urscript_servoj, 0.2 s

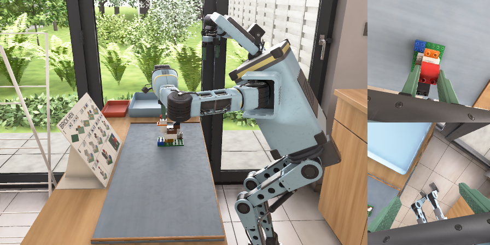R joints 153 55 -87 99 -67 115 -109, 459 -320 1111, 0 0 -100, -38 -93 0, 110. L joints 117 47 -74 104 90 -102 84, 512 237 916, 0 -1 -100, 44 -90 1, 31. Torso joints 337. Base. Camera -136 1547 1446, 36 -86 -36, -92 -38 0
servoj([2.6646, 0.9663, -1.5155, 1.7219, -1.1622, 2.0048, -1.8988]) # right
rq_move(0) # right
servoj([2.0455, 0.8139, -1.2968, 1.8208, 1.5780, -1.7881, 1.4619]) # left
rq_move(183) # left
set_torso([0.337])
set_base([0.000, 0.000, 0.0000])

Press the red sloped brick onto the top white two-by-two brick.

servoj([2.0415, 0.8107, -1.3023, 1.8211, 1.5720, -1.7908, 1.4644]) # left
rq_move(205) # left
